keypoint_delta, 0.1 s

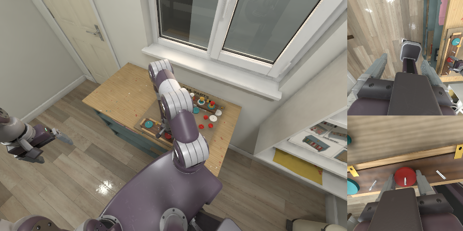R -33 835 377, 0 100 0, 87 0 -49, 57. L -451 490 157, 0 100 0, 73 0 68, 94. Base. Head -43 57. Camera 885, 0 84 54, 100 0 0

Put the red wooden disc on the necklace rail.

R500501500506499496493499504 L500500500 B500500500
